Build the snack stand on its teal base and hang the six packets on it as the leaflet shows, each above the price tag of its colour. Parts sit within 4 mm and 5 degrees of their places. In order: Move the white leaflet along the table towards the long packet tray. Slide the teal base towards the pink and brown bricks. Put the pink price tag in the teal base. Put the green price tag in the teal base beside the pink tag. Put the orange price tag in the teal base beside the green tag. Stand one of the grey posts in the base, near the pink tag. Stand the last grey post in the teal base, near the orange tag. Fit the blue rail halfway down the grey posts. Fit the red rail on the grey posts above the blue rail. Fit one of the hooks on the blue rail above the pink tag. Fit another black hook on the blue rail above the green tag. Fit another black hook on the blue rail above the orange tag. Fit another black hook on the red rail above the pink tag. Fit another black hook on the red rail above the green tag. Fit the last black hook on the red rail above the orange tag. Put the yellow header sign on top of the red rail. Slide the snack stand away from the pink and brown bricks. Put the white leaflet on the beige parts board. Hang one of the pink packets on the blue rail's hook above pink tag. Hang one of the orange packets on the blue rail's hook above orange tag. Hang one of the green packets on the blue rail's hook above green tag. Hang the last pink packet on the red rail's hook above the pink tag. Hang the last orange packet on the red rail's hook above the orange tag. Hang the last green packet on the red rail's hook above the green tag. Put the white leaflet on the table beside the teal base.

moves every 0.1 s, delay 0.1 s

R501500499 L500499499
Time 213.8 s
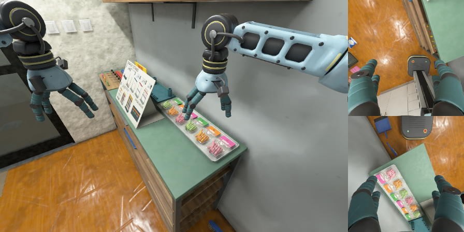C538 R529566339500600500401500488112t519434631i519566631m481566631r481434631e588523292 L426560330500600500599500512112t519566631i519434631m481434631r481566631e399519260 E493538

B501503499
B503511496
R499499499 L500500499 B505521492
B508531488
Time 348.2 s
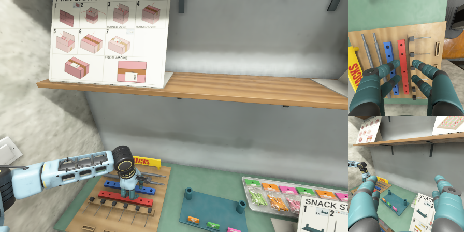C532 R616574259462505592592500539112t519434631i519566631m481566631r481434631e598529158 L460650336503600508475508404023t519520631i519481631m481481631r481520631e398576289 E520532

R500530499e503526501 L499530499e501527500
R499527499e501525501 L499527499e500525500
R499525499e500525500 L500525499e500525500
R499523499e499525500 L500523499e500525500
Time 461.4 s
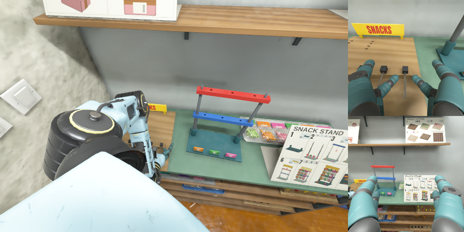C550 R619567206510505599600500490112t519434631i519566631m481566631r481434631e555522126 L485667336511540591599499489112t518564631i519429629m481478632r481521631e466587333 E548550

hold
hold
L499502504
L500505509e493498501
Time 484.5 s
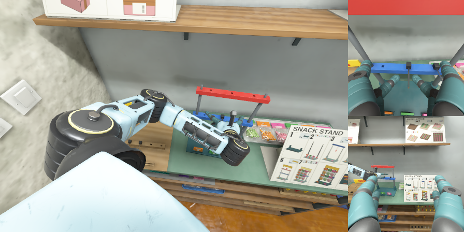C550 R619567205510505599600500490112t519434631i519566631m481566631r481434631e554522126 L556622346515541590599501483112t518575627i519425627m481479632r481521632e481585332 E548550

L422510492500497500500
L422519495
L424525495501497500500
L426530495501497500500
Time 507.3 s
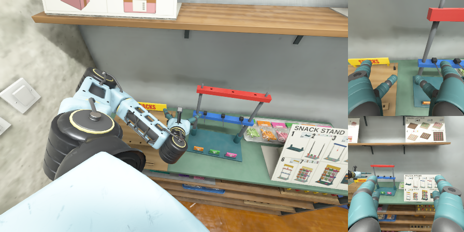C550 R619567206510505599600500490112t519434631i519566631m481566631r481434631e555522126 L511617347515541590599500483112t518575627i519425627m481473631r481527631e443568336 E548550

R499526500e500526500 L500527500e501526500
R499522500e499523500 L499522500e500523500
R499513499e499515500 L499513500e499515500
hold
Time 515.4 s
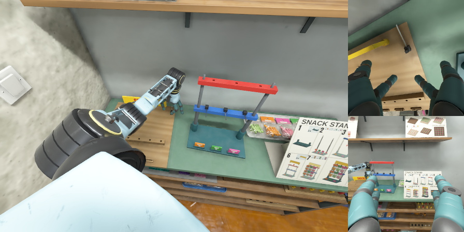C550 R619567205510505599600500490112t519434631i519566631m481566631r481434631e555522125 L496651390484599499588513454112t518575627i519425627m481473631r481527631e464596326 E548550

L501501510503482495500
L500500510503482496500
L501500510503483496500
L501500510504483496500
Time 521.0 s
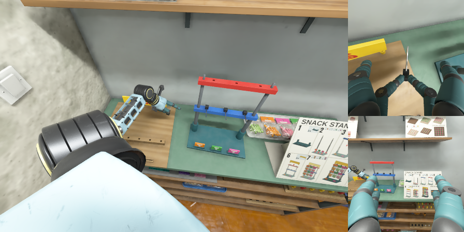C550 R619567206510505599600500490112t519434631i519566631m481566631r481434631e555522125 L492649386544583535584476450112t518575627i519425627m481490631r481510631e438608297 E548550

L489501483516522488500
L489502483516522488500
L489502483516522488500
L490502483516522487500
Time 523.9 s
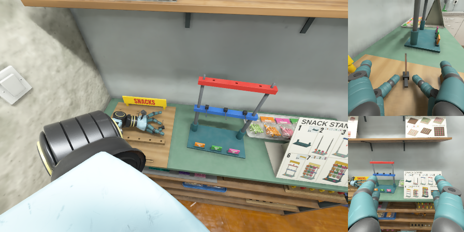C550 R619567206510505599600500490112t519434631i519566631m481566631r481434631e555522125 L484661368592536514515501401112t518575627i519425627m481478631r481522631e438610291 E548550

L479492497
L479492497
L486495497
L493497499
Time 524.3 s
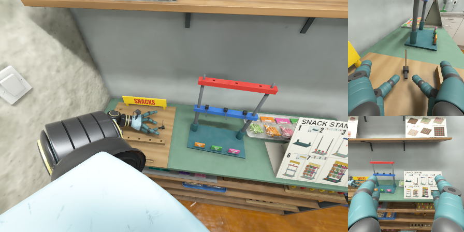C550 R619567206510505599600500490112t519434631i519566631m481566631r481434631e555523126 L477658367592537514515501401112t518575627i519425627m481478632r481522632e436609290 E548550

hold
hold
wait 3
R500498500 L500498500
R500491500e500491500 L500491500e500491501
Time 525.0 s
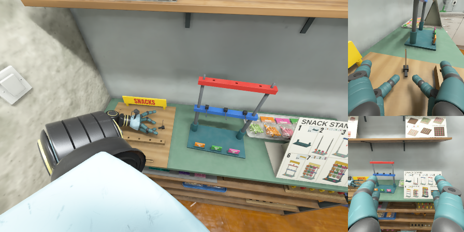C550 R619567206510505599600500490112t519434631i519566631m481566631r481434631e555523125 L476658367592536514515501401112t518575627i519425627m481478632r481522632e435608290 E548550

R500482500e500482500 L500482500e500481501
R499475499e500475500 L500475500e500474501
R499473499e500473500 L500473500e500473501
R500475500e500474500 L500476500e500474501
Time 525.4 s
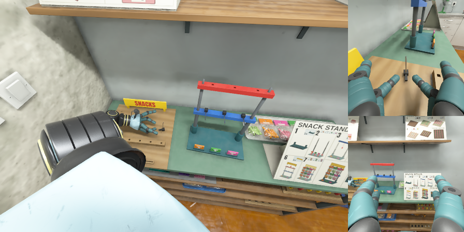C550 R619567206510505599600500490112t519434631i519566631m481566631r481434631e555524125 L476658367592536514515501401112t518575627i519425627m481478632r481522632e435609290 E548550

R500482500e501481500 L499483499e500481501
hold
L500497500
hold
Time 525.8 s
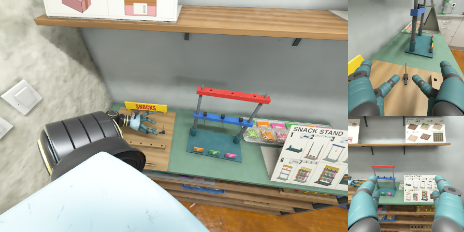C550 R619567206510505599600500490112t519434631i519566631m481566631r481434631e555523125 L476658367592536514515501401112t518575627i519425627m481478632r481522632e435608290 E548550

hold
hold
L502501500499500505500
L505502501498500510500
L507503501498500514500
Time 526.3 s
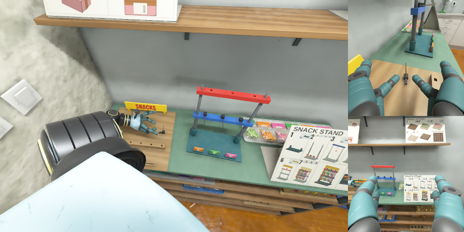C550 R619567206510505599600500490112t519434631i519566631m481566631r481434631e555522125 L476658367591540513514500401112t518575627i519425627m481478632r481522632e434608290 E548550

L508504501498500516500
L509505501498500517500
L509505501498499517500
L509504501497499517500
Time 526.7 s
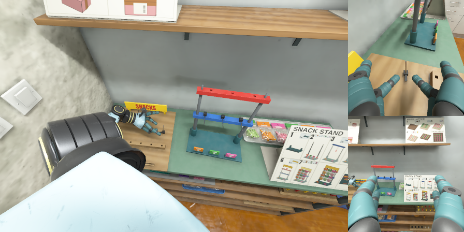C550 R619567206510505599600500490112t519434631i519566631m481566631r481434631e555522126 L479661368581557512514500401112t518575627i519425627m481478632r481522632e432607288 E548550

L509504501497500517500
L509504501497500517500
L508505502498500517500
L509505502497500518500
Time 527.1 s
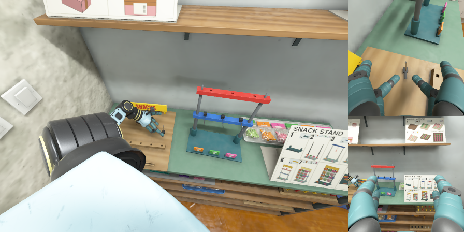C550 R619567206510505599600500490112t519434631i519566631m481566631r481434631e555522126 L482663368567574510515500401112t518575627i519425627m481479632r481522632e429604290 E548550

L509505502497500518500
L509504501497500517500
L509504501498500517500
L509505501498499517500
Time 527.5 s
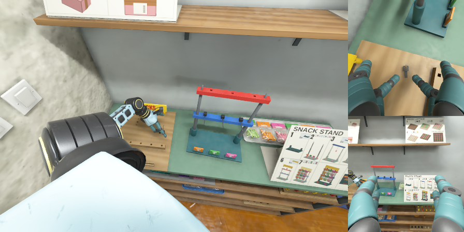C550 R619567206510505599600500490112t519434631i519566631m481566631r481434631e555522125 L485665368549587507515499401112t518575627i519425627m481479632r481522632e428602295 E548550

L509505501498499518500
L509505502497500517500
L509505501497500517500
L509505502497500517500
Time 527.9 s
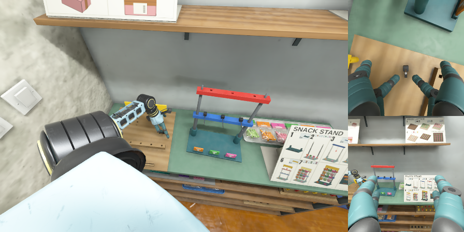C550 R619567206510505599600500490112t519434631i519566631m481566631r481434631e555522125 L488667369529596504516499401112t518575627i519425627m481479632r481522632e431601303 E548550

L509505501497500518500
L509505501498499518500
L509505501498499517500
L509505501498500517500
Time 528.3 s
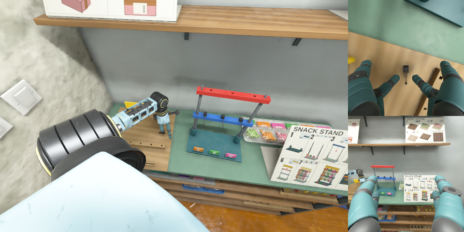C550 R619567206510505599600500490112t519434631i519566631m481566631r481434631e555522125 L491670369506600501516500401112t518575627i519425627m481479632r481522632e438601310 E548550

L509505501497500517500
L509504501497500516500
L507503501498500513500
L505502501499500508500
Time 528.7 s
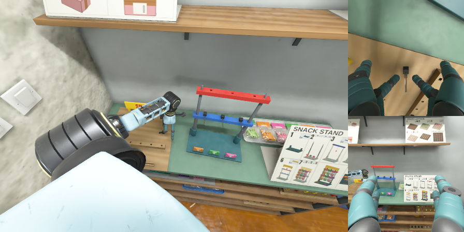C550 R619567205510505599600500490112t519434631i519566631m481566631r481434631e555522125 L493672370486599497517499401112t518575627i519425627m481479632r481522632e449602316 E548550

L502501500500500504500
hold
hold
hold
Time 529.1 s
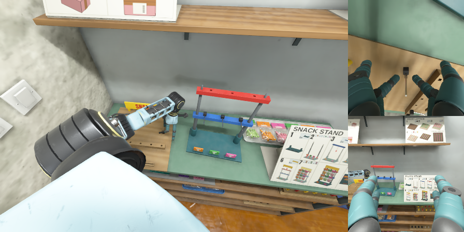C550 R619567205510505599600500490112t519434631i519566631m481566631r481434631e555522125 L494672370480598496517500401112t518575627i519425627m481479632r481522632e454602318 E548550

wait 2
Lt500509494i500491494
hold
Li500492495
hold
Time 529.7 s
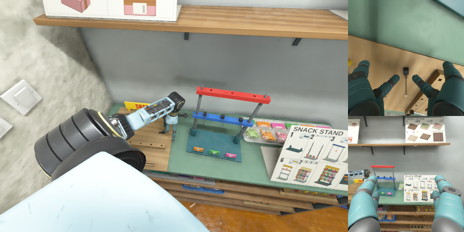C550 R619567205510505599600500490112t519434631i519566631m481566631r481434631e555522125 L494672370480598496517500401112t518581623i519420624m481479632r481522632e454602318 E548550

hold
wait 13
L497505499
L495510499
L494514499
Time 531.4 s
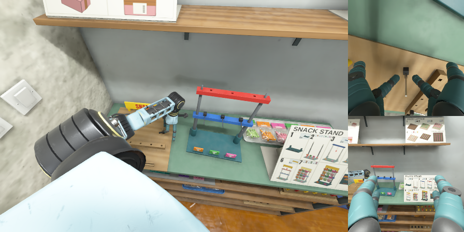C550 R619567205510505599600500490112t519434631i519566631m481566631r481434631e555522125 L494673370480598496517500401112t518584621i519416621m481479632r481522632e454602318 E548550

L494515499501500500500
L494515499
L495513499
L496509499
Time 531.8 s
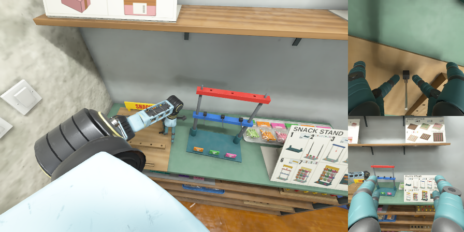C550 R619567205510505599600500490112t519434631i519566631m481566631r481434631e555522125 L492678370480598497517500401112t518584621i519416621m481479632r481522632e454603317 E548550

hold
hold
hold
Lt500499501m500508499r500497499
Lt501500500m500509500r500491500
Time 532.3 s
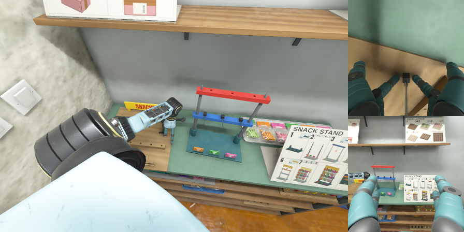C550 R619567205510505599600500490112t519434631i519566631m481566631r481434631e555522125 L492680370480598497517500401112t518584621i519416621m481479632r481521632e454603317 E548550

Lm500509500r500491500
Lm500506500r500492500
Lt500501500m500505500r500494500
Lm500507498r500490498
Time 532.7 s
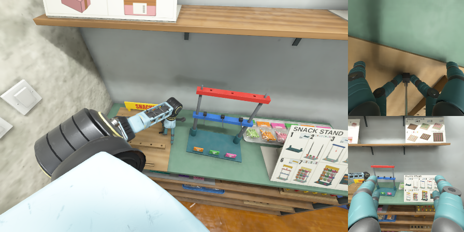C550 R619567206510505599600500490112t519434631i519566631m481566631r481434631e555522125 L492680370480598497517500401112t519584621i519416621m481486632r481515632e454603317 E548550

Lm500510497r500488497
Lm500512496r500487496
Lm500515494r500485494
Lr500485494
Lm500515494
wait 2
L500494500
L500487500
L499481500
L499477498500499500500
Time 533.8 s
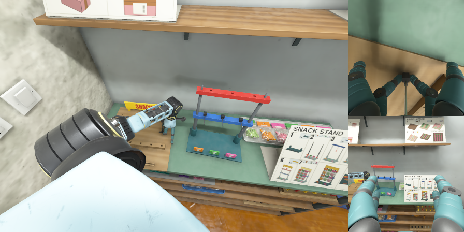C550 R619567205510505599600500490112t519434631i519566631m481566631r481434631e555522125 L492678370480598497517501401112t519584622i519416621m481486632r481514632e454603317 E548550

L503467495502498498500
L508456491504497496500
L517450482507494492500
L526448473511490488500
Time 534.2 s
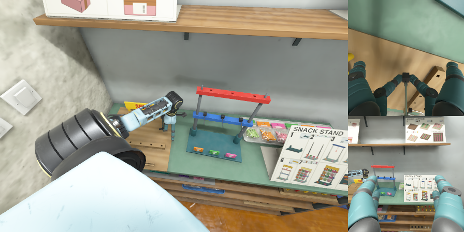C550 R619567205510505599600500490112t519434631i519566631m481566631r481434631e555522125 L493667368483598500519503402112t519584622i519416621m481486632r481514632e448601316 E548550

L532447467514488485500e480504483
L534447464515487484500
L536448463515487483500
L536449464514487483500
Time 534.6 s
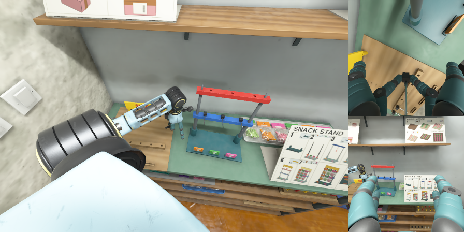C550 R619567206510505599600500490112t519434631i519566631m481566631r481434631e555522125 L504648358498599515533515407112t519584622i519416621m481486632r481514632e441602310 E548550

L537449464514487483500
L538449465515487483500
L540449467516487482500
L542449471517486481500
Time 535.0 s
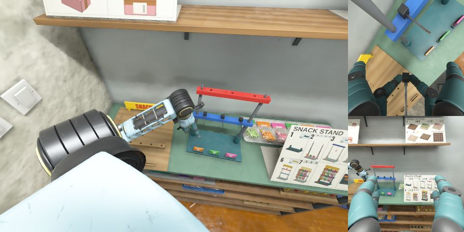C550 R619567206510505599600500490112t519434631i519566631m481566631r481434631e555522126 L518629346514593535551523417112t519584622i519416621m481486632r481514632e443607305 E548550

L545451477517486481500
L548452484518485480500
L551455492518485480500e552503506
L552458498519485480500e553499506
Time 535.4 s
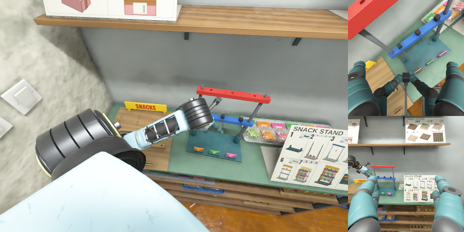C550 R619567206510505599600500490112t519434631i519566631m481566631r481434631e555522126 L534611338525578557570526434112t519584622i519416621m481486632r481514632e457611305 E548550

L553461503519486480500e552496505
L554462505519486480500e552494502
L554463507519486479500e552491500
L554463508519486479500e552490492
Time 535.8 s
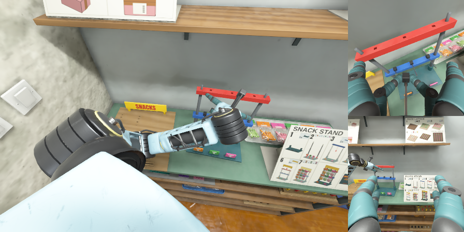C550 R619567206510505599600500490112t519434631i519566631m481566631r481434631e555522126 L554596339528556578587520454112t519584622i519416621m481486632r481514632e477610307 E548550

L553464509519487480500e551489486
L551466511518488482500
L542476518514491486500
L531487525510494490500
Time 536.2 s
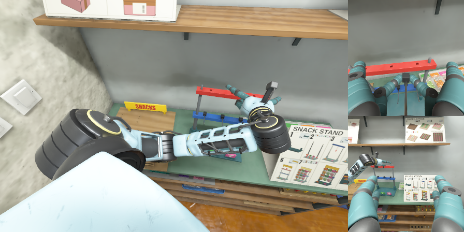C550 R619567206510505599600500490112t519434631i519566631m481566631r481434631e554522126 L573583343523530593596506474112t519584622i519416621m481486632r481514632e496606303 E548550

L520497528
L511502526
L505502517
L501501508
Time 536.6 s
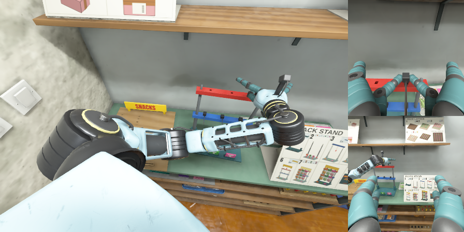C550 R619567206510505599600500490112t519434631i519566631m481566631r481434631e554522126 L582580352519520596598500481112t519584622i519416621m481486632r481514632e502601304 E548550

hold
hold
hold
hold
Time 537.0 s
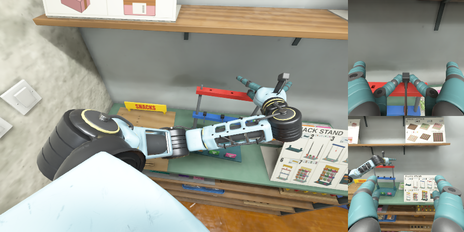C550 R619567205510505599600500490112t519434631i519566631m481566631r481434631e554522126 L583580354520520596598500480112t519584622i519416621m481486632r481514632e502601305 E548550

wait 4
L498499500
hold
hold
L498502500
L498505500
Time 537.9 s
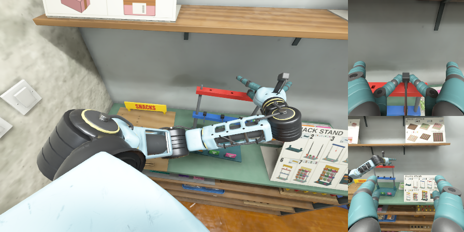C550 R619567206510505599600500490112t519434631i519566631m481566631r481434631e554522126 L583580354520520596598500480112t519584622i519416621m481486632r481514632e502601305 E548550

L498506500501501500500
L498505500
L498504500500500500500
L498504500
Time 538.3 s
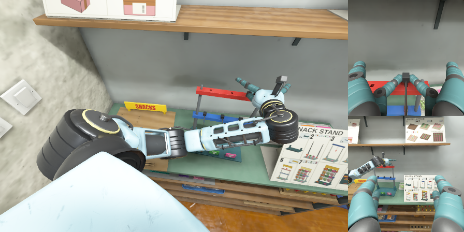C550 R619567206510505599600500490112t519434631i519566631m481566631r481434631e554522126 L583583354521519596598500479112t519584622i519416621m481486632r481514632e501602305 E548550

hold
hold
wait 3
L498500501
L499502501
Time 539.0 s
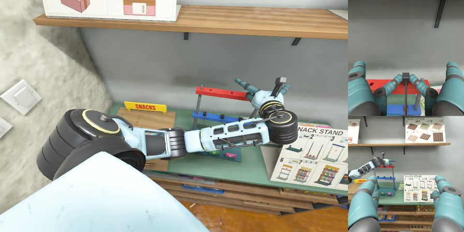C550 R619567206510505599600500490112t519434631i519566631m481566631r481434631e554522126 L583584354520520596598500480112t519584622i519416621m481486632r481514632e501602304 E548550

L499503500
L498503500
L498502500
hold
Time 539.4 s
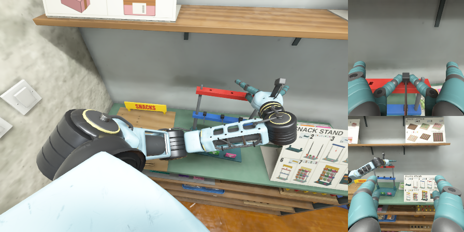C550 R619567206510505599600500490112t519434631i519566631m481566631r481434631e554522126 L583585354520520596598500480112t519584622i519416621m481486632r481514632e501602304 E548550

hold
hold
L498503500
L498506500
L498507500e497500502
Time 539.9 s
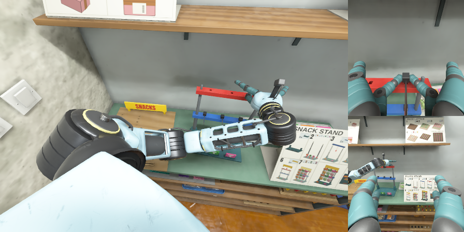C550 R619567206510505599600500490112t519434631i519566631m481566631r481434631e554522126 L583586354520520596598500480112t519584622i519416621m481486632r481514632e501603304 E548550

L498506500
hold
hold
hold
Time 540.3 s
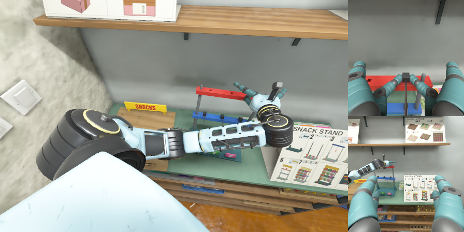C550 R619567206510505599600500490112t519434631i519566631m481566631r481434631e554522126 L583588354520520596598500480112t519584622i519416621m481486632r481514632e500603304 E548550

Lm500494500r500507500
Lm500491500r500509500
Lm500492499r500508499
Lm500492500r500507500
Lm500498499r500502499
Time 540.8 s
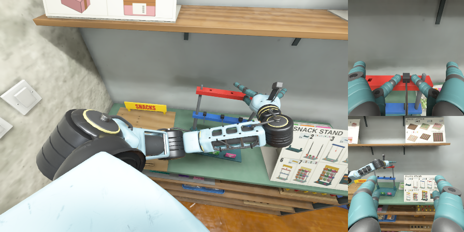C550 R619567206510505599600500490112t519434631i519566631m481566631r481434631e554522126 L583588354520520596598500480112t519584622i519416621m481480632r481520632e500603305 E548550

Lr500500499
Lm500502499
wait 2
L497498493
L495497484
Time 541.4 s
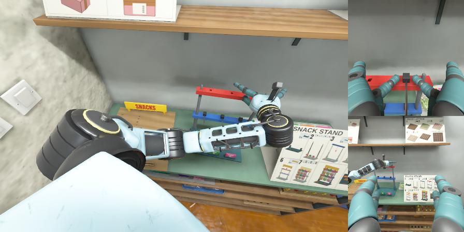C550 R619567206510505599600500490112t519434631i519566631m481566631r481434631e554522126 L583588354520520596598500480112t519584622i519416621m481479631r481521631e500603304 E548550

L492494472
L489493463
L483493452e497514473
L475494446e492520459
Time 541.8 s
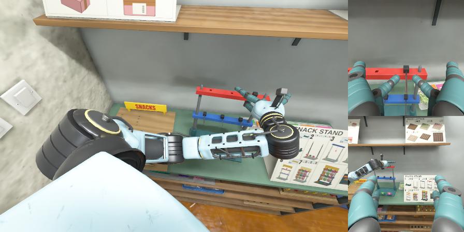C550 R619567206510505599600500490112t519434631i519566631m481566631r481434631e554522126 L580586343520520596598500479112t519584622i519416621m481479631r481521631e499605301 E548550

L463497447e481524454
L452499454e470523457
L444501466e460521460
L443502476e456517471
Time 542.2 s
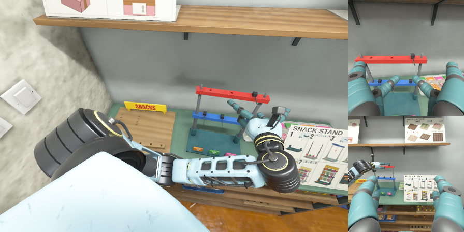C550 R619567206510505599600500490112t519434631i519566631m481566631r481434631e554522126 L567585325521520596598500478112t519584622i519416621m481479631r481521631e493612287 E548550

L450502486
L462502492
L478502496
hold
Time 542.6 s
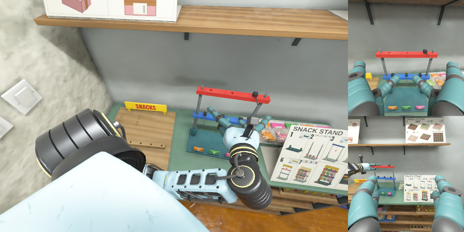C550 R619567206510505599600500490112t519434631i519566631m481566631r481434631e555522126 L551585320521520596598500478112t519584622i519416621m481479631r481521631e479617280 E548550

L497500500
hold
hold
hold
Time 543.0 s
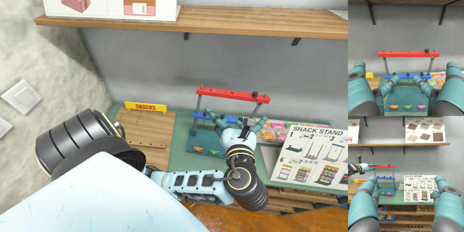C550 R619567206510505599600500490112t519434631i519566631m481566631r481434631e555522126 L550586319520520596598500479112t519584622i519416621m481479631r481521631e477618279 E548550

hold
B501499503
B503497511
B507493523
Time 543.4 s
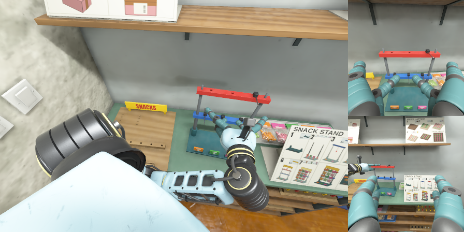C550 R619567206510505599600500490112t519434631i519566631m481566631r481434631e554522126 L550585319520520596598500480112t519584622i519416621m481479631r481521631e477618280 E548550

B511489535
B515486546
B518483555
B520481563
